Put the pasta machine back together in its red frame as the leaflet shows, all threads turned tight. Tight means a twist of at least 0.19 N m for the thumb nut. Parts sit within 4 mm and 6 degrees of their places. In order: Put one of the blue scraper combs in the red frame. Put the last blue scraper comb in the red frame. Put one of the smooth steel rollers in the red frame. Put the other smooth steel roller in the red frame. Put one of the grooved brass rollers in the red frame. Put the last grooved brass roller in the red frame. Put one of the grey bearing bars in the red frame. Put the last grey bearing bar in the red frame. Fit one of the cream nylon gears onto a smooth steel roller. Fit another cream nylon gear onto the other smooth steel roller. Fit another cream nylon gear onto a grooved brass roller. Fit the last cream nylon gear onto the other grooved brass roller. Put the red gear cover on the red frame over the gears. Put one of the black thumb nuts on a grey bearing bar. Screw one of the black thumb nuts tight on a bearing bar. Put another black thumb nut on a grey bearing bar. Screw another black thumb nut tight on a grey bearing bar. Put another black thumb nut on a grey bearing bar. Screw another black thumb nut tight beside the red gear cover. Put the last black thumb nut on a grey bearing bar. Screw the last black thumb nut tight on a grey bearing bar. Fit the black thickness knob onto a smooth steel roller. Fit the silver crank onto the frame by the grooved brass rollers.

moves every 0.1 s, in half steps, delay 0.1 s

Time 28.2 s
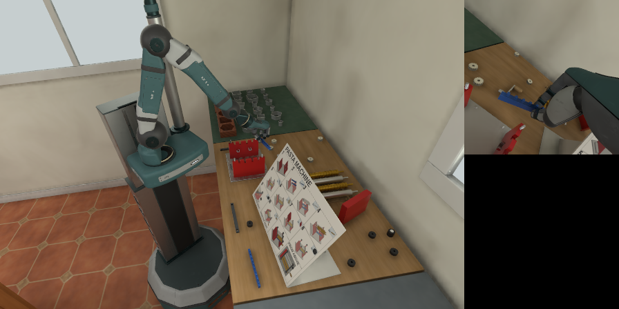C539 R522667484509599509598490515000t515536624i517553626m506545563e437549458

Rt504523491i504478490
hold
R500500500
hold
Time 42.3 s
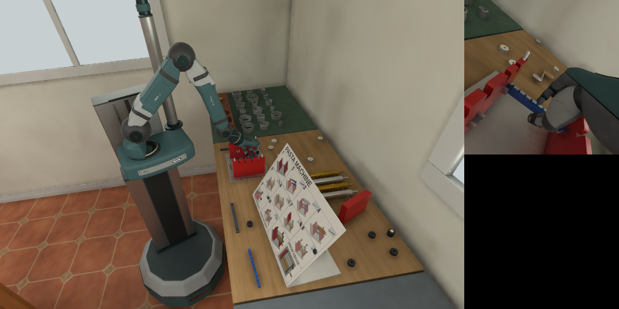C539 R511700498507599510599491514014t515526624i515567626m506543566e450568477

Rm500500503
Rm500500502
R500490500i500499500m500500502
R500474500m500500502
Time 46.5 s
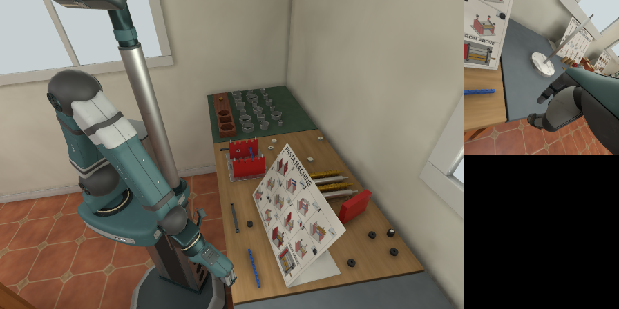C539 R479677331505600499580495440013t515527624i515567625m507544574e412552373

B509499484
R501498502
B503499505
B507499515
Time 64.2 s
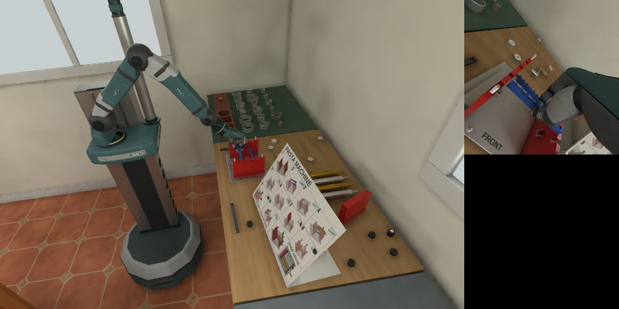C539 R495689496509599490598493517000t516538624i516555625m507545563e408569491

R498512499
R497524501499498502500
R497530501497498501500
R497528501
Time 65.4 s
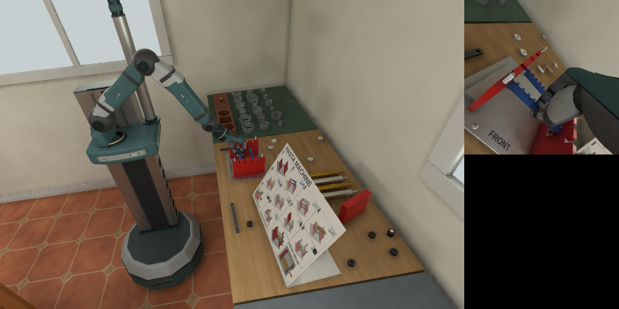C539 R495697496509599489598493518000t515538624i516555625m507545563e413574491

hold
R496510498499498502500
hold
hold
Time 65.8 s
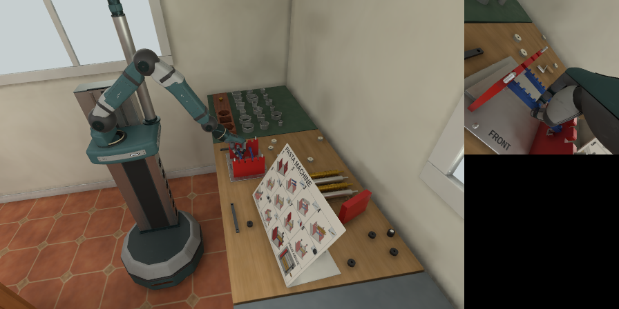C539 R495697496509599489598493519000t515538624i516555625m507545563e413574491

R498506499
R496504500
R494504500
R492504499
hold
R496506498
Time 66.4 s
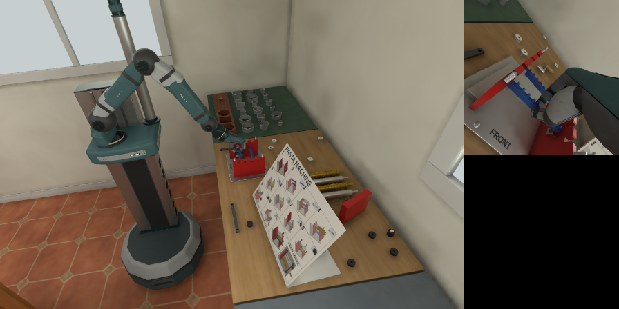C539 R495697496509599489598493519000t515538624i516555625m507545563e412574491

R501508498
R503510499
hold
hold
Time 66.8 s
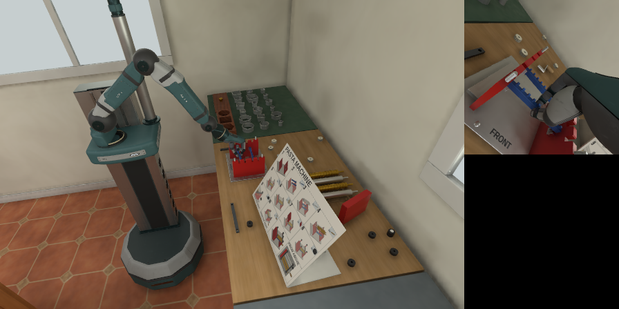C539 R495697496509599489598493519000t515538624i516555625m507545563e413574491

R503506499
R503504499
R503504499
R503504499
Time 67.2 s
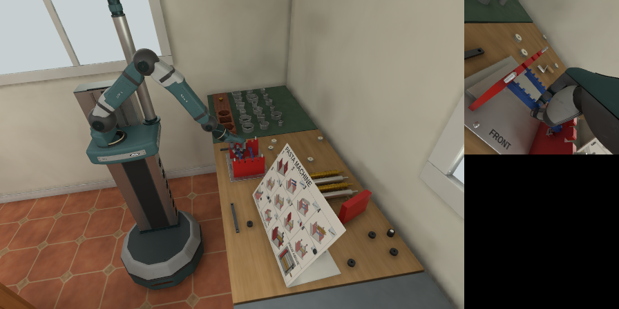C539 R495697496509599489598493519000t515538624i516555625m507545563e413574491

hold
R502506501
R498508499
R496510498
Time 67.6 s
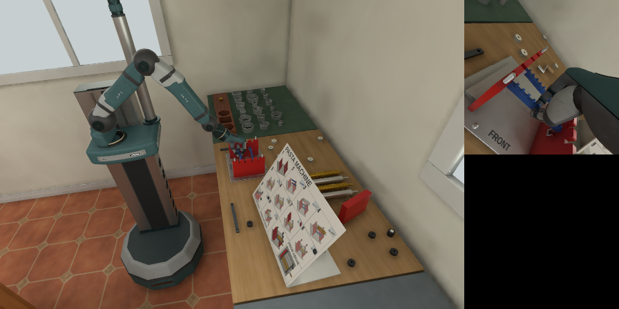C539 R495697496509599489598493519000t515538624i516555625m507545563e413574491

hold
hold
R496502498502502501500
R496494498
R496492498503504499500
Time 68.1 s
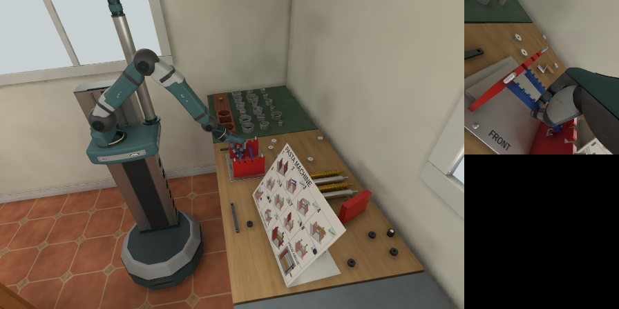C539 R495697496509599489598493518000t515538624i516555625m507545563e412574491

R499492497505506498500
R501494498505506498500
R500494500504506500500
R498494499504506500500
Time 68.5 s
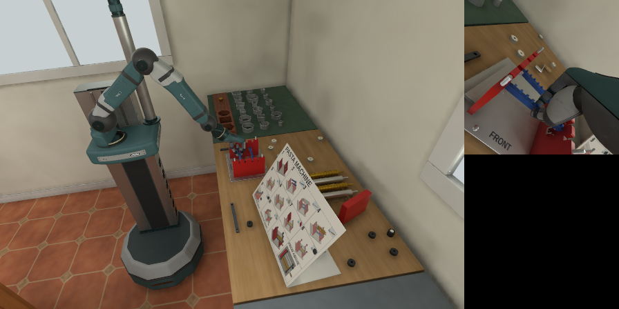C539 R495696496510599492599492515000t515538624i516555625m507545563e412573491

R498494499505506498500
hold
hold
hold
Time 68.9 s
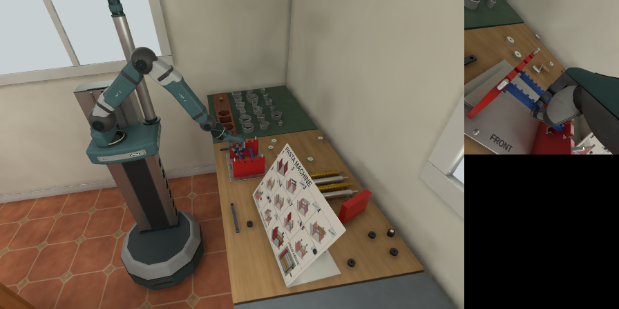C539 R495695496510599494599490511000t515538624i516555625m507545563e411572491

R500506500501502503500
R501510498502502505500
R501512498
R500510500
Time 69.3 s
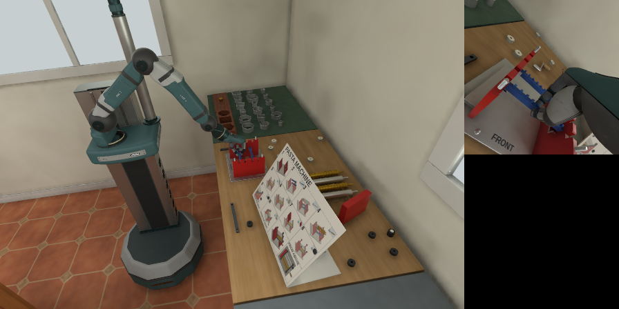C539 R495696496508600495599492510000t515538624i516555625m507545563e412573491

R502506501
R504502500
R504502500
R502504501
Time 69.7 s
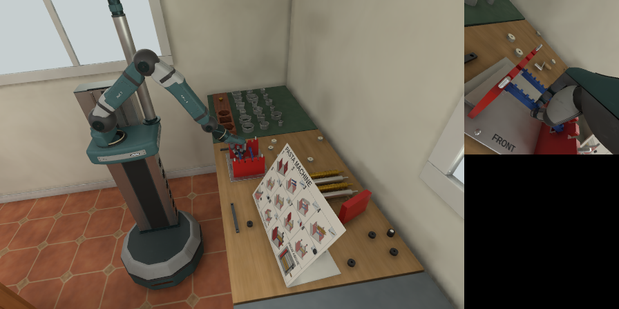C539 R495697496508600495599493510000t515538624i516554625m507545563e413574491

R500504500
R498506499
hold
hold
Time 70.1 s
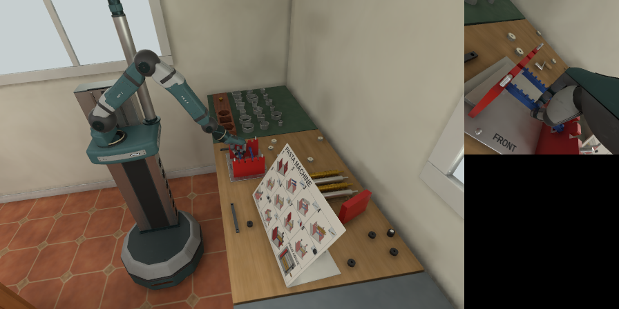C539 R495698496508600495599493510000t515538624i516554625m507545563e413575491

hold
R500506500
R500512500
R500510500
hold
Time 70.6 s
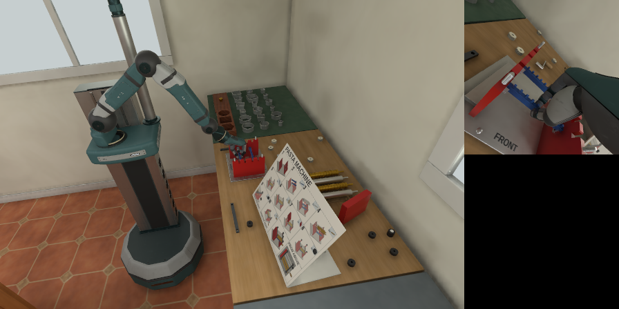C539 R495700496508600495599493510000t515538624i516554625m507545563e414576491

R497502501t503522491i504479490
hold
Rt502516494i503484493
Rt501506498i501494498
Rt500499500i500501500
Rt500497500i499503500
Rt500495500i499504500
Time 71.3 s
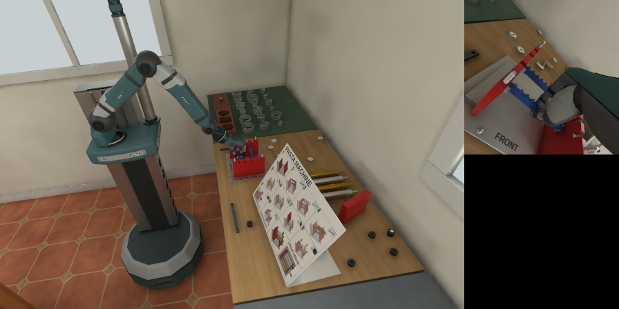C539 R495700496508600495599492510000t515537624i516556625m507545563e414576491

R500502500t500490500i499510499m500498503
Ri499509500m500497505
Rt500495500m500500506
R500496500i500502500m500500504
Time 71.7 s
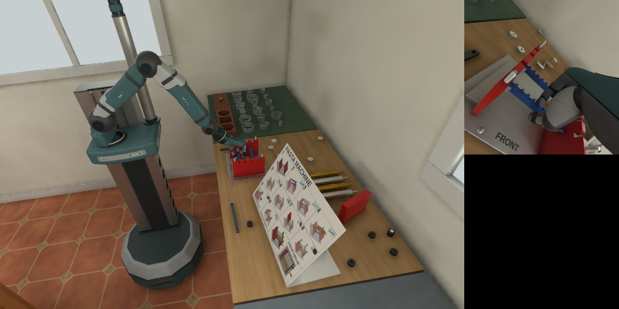C539 R495700496508600495599493510010t515529624i515564625m507543566e414576491

R500478500
R500456500i500499500m500500502
R500428500m500500502
R496414494500502500500m500500502
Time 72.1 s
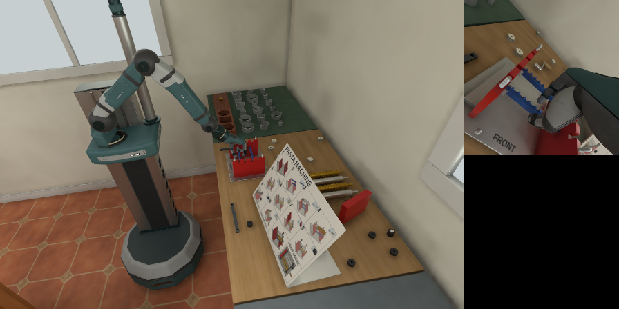C539 R495696496508600495599492510013t515527624i515567625m507543570e412573491

R481418468506512500500m500500502
R464434440510524502500m499500502
R452450422512530503500m499500502
R444462414514534503500
